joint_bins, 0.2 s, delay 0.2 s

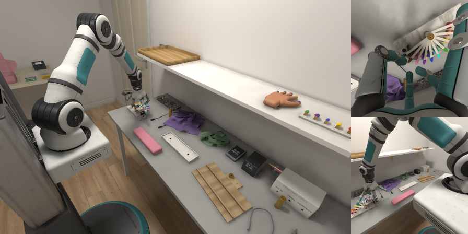R joints -32 42 98 -1 29 29, 568 322 115, 16 9 -98, 99 6 16, 28, tips 0 -22 132, 113 -37 129, 13 18 133, -13 17 133, -113 -36 129. Torso joints 749. Base. Camera 17 -599 745, 58 59 -57, 73 -68 4

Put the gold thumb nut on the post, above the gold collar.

128 128 128 128 128 128 59 128 122 133 125 128 130 132 133 133 124 134 133 131 129 130 128 128 128 128
